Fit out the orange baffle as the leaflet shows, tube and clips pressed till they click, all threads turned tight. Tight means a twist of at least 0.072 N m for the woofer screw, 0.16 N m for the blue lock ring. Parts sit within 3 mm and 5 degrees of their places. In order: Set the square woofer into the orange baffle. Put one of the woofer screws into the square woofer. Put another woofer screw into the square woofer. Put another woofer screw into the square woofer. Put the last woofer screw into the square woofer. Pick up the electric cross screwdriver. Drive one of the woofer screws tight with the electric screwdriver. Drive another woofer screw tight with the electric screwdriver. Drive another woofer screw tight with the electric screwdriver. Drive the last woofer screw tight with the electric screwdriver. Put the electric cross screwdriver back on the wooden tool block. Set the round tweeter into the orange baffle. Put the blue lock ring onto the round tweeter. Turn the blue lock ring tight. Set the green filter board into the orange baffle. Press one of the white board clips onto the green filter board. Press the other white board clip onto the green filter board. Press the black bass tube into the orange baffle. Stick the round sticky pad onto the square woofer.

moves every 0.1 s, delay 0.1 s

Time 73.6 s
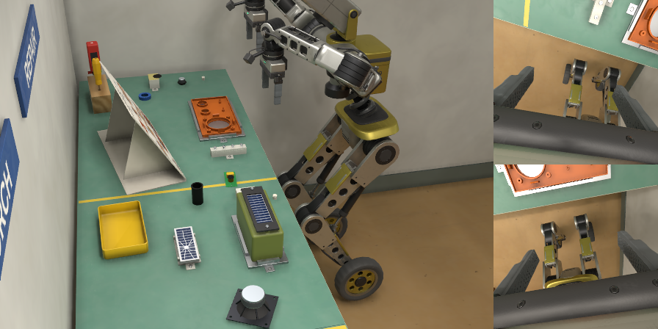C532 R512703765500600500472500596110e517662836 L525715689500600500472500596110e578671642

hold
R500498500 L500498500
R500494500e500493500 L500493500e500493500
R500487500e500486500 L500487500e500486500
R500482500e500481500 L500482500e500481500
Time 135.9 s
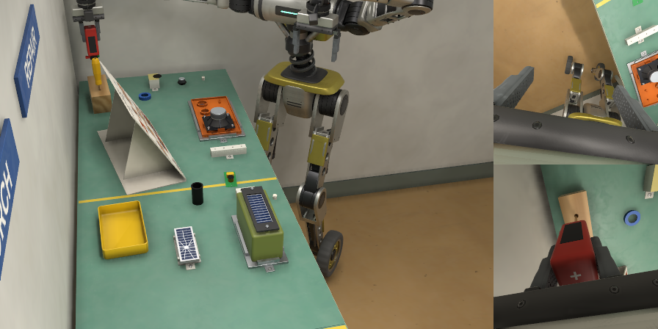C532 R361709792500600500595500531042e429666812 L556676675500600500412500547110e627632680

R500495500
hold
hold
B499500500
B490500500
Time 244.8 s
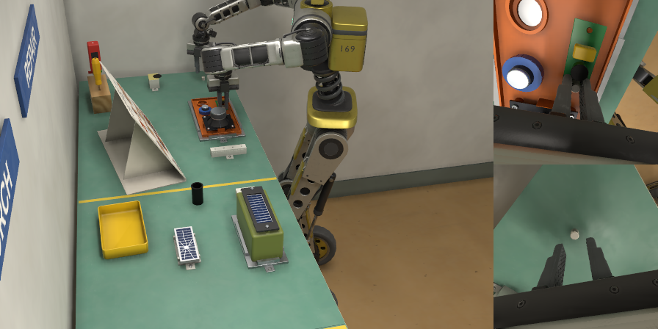C532 R460761832500600500595500470030e526682848 L484764759500600500598500522012e481685691

L500500499
L500498500
L500497500
hold
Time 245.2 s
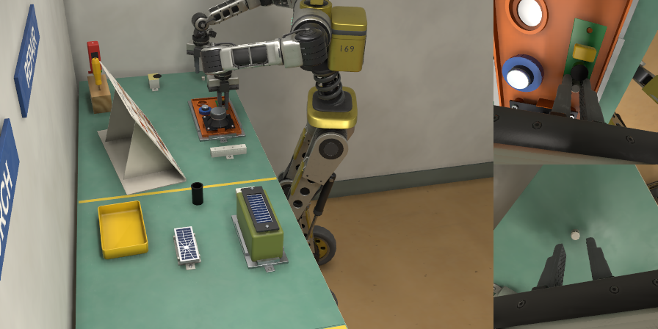C532 R460761832500600500595500470030e526682848 L484764759500600500598500522012e481686690

hold
hold
R502508503
R504515506500499500500
R503518505
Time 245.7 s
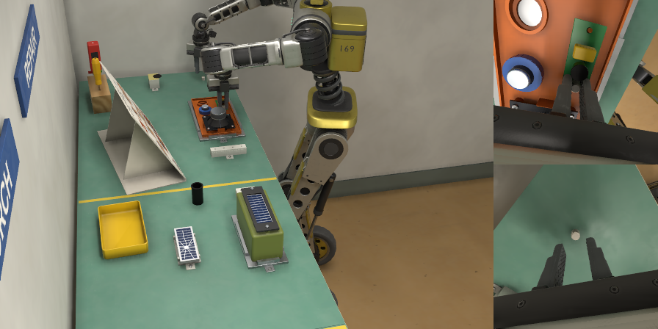C532 R460762832500600500595500470030e526683848 L484763759500600500598500522012e481685690

R501516503
R501510501
hold
hold
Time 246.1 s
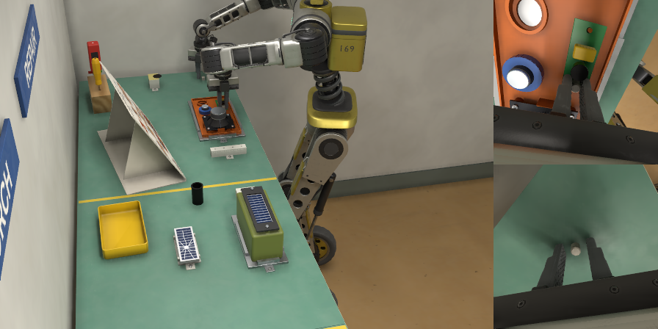C532 R461769834500600500596500471030e526685847 L484763759500600500598500522012e481685690

R500500500500500500470
hold
hold
hold
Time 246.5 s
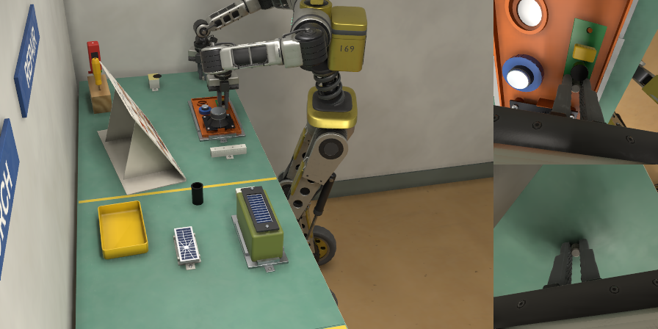C532 R461769834500600500596500471012e526685847 L484763759500600500598500522012e481685690

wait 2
L500500500
L500501500500500500510
L500500500500500500509
R500499500 L500498499
R501491498500498500500 L500490498
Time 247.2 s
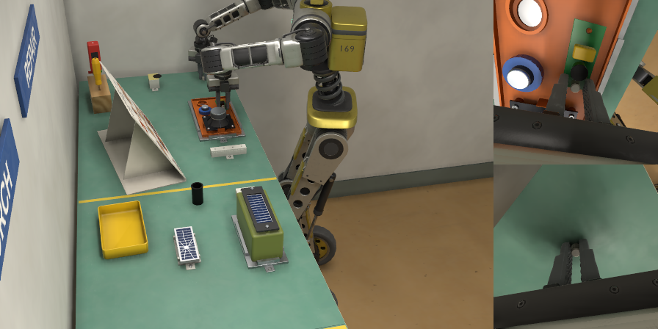C532 R461769834500600500596500471012e526685847 L484764759500600500598500522021e481685690

R503483493500496500500 L500479496500500500503
R507480479500493500500 L499468486
R512481463500490500500 L497463472499500500506e492474471
R515483453500487500500 L496467458e493474457
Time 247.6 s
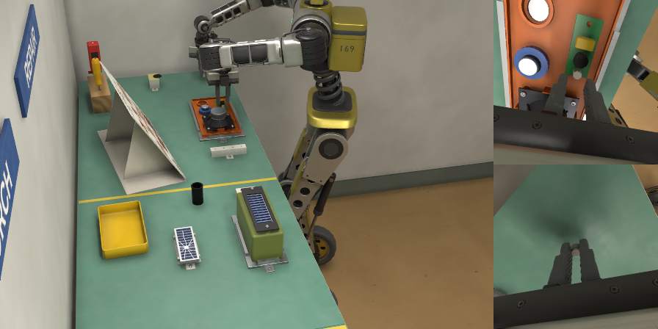C532 R463763829500600500597500477012e528683848 L484755756500600500598500522024e479681686

R517487449500486499500 L495475448500500499503e498482447
R518489446500485499500 L495483442e503485442
R517491445500485500500 L494489440500500500503
R518494446500486500500 L495494439
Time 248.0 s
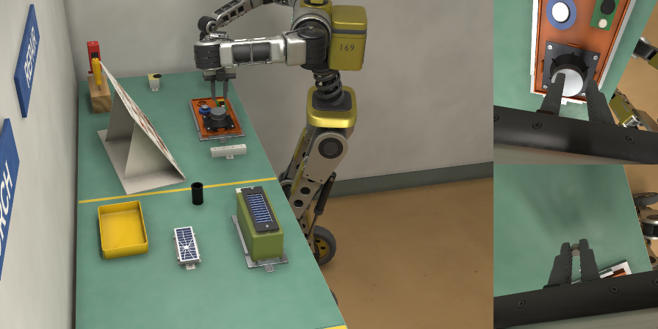C532 R470756807500600500600500498012e526681848 L481743734500600500598500522030e478671664

R517494447499486500500e480500485 L494495439499500500503
R516499451499488499500 L495498439
R514503458500492499500 L494499439499500499503
R510508471500496500500 L494500439
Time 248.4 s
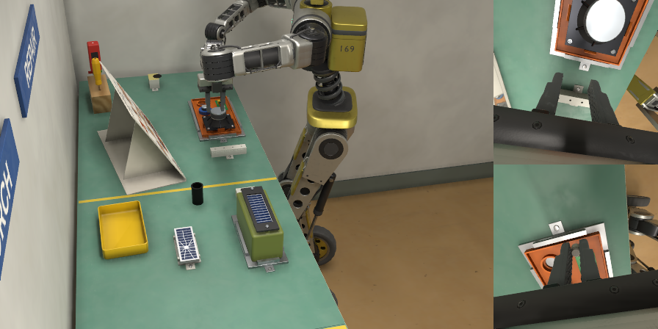C532 R477754784500600500598500519012e517682842 L479741708499600500598501522036e487668638

R505510483 L495501440500500500503
R502507492 L495502440e544499459
R501503498 L494502440499500500503e544499465
L494503439e543501471
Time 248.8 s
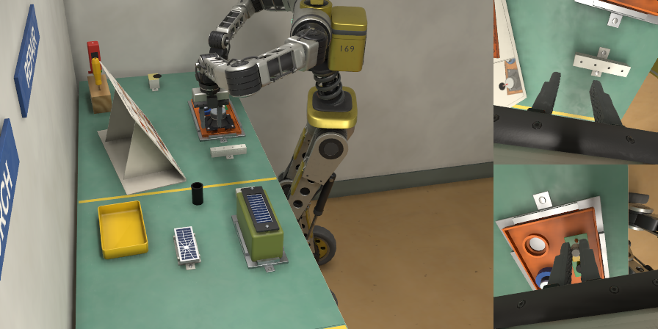C532 R480758775500600500598500522012e513686837 L476741681500600501598500522042e505668617

L494503439499499500504e543502475
L494503440e540502480
L495505440500500500503e536502486
L495506440
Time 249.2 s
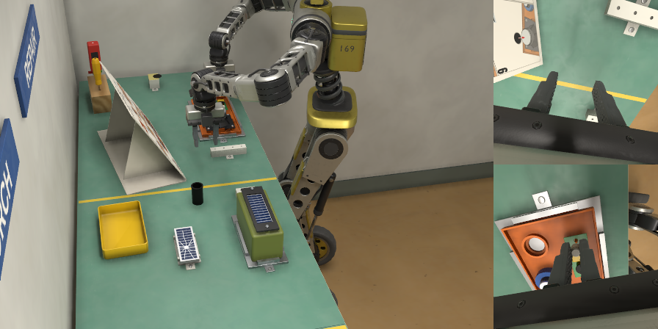C532 R480758775500600500598500522012e513686837 L474742654500600500597500523049e524669605

R500500500 L495507440
L495508445
L495509452
L496510464
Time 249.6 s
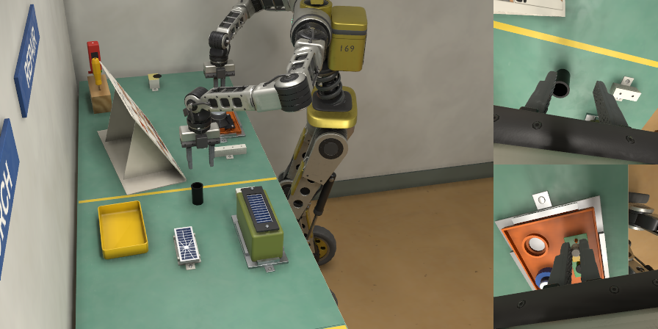C532 R480758775500600500598500522012e513686837 L471745628500600501597500522052e535670602

L498510477499500500503
L499507489
hold
hold
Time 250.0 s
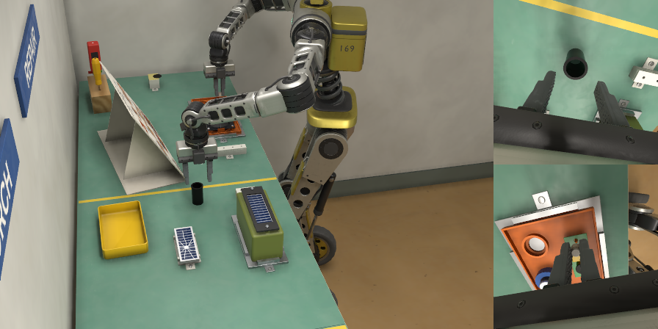C532 R480758775500600500598500522012e513686837 L470749617500600500598500522055e536670602

hold
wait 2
R500501500
R500503500
R501504501
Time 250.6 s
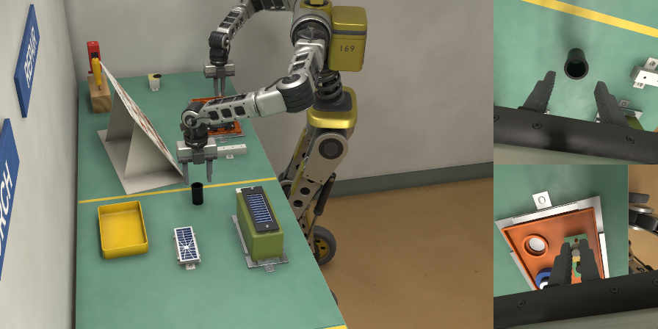C532 R480758775500600500598500522012e513686837 L470749617500600500598500522055e536670602

R501505501
R500505500
R500504500
R500504500
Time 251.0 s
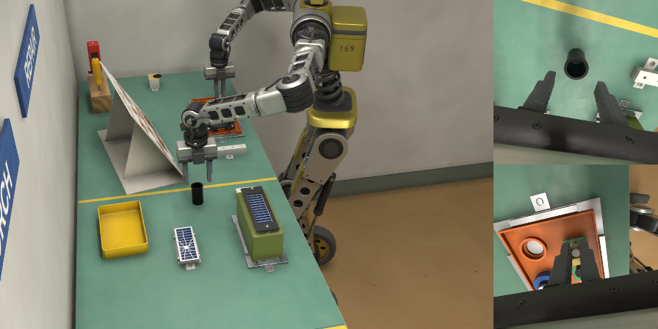C532 R480760775500600500598500522012e513687837 L470749617500600500598500522055e536670602

R500503500
R500503500
R500503500
R500503500
